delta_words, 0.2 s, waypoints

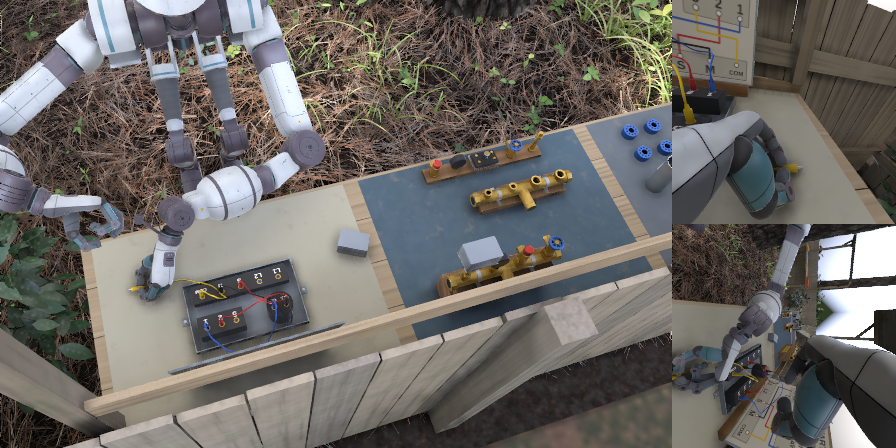R -472 1412 638, 50 60 -63, 79 -3 61, 13, tips 24 35 133, 26 81 135, 9 55 92. L -453 1701 625, -62 74 -26, -39 0 92, 0, tips 25 -43 133, 28 -68 136, 9 -54 85. Base. Camera 1701, 6 89 45, 100 -6 0

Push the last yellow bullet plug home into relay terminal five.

R right 0 close 1t500500500i500500500m500500500 L down 1 open 1t500492497i501507496m500499497 B500500500
